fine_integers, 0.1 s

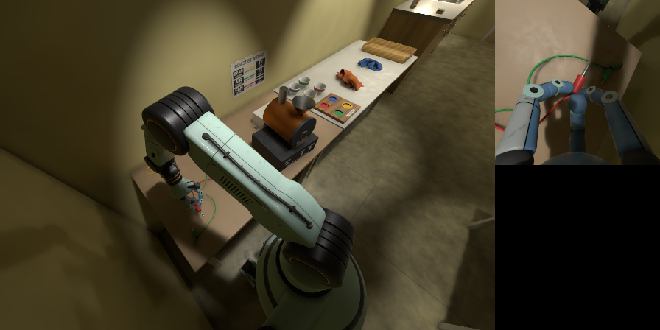R 382 133 65, -52 -2 -85, -3 100 0, 14, tips 0 -15 141, -1 9 143, 18 -10 95. Base. Camera 25 161 772, 42 -40 -82, -68 -73 0
38174,13266,6496,436,-25934,133,1376,0,-1536,14119,-119,875,14300,1774,-1019,9523,0,0,0

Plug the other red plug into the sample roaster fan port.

36900,10685,10227,-1871,-25885,-516,0,0,-413,13501,-354,-570,13809,1762,-989,9582,-19,-10,0
